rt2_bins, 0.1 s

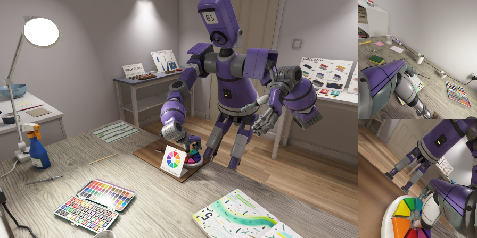R 445 66 776, -15 20 -97, -99 0 16, 16, tips 16 25 107, 17 67 108, 6 45 63, -10 43 56. L 483 324 1057, 47 -62 -62, -69 -70 18, 96, tips 15 12 123, 21 -106 124, 4 -106 125, -13 -107 122. Base. Camera 1134 571 1342, -69 -61 -40, -66 75 -1

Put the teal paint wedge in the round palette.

0 128 128 128 129 123 128 254 128 128 128 128 128 128 128 128 128 128 128 128 128 128 128 128 128 128 0 128 128 128 128 128 128 128 128 128 128 128 128 128 128 128
